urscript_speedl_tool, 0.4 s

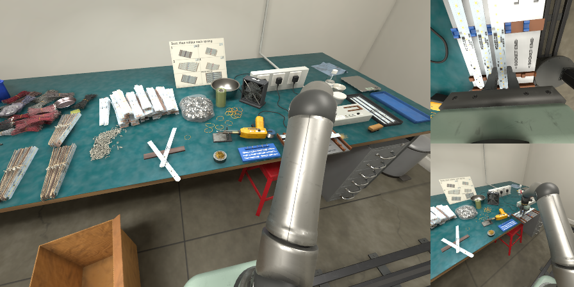R 394 599 634, 0 100 0, 22 0 -97, 20. Base. Camera 641, 0 70 72, 100 0 0

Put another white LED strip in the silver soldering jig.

speedl(in_tool([0.000, 0.000, 0.015, 0.00, 0.00, 0.00]), a=5)
rq_move(255)
set_base([0.000, 0.000, 0.000])
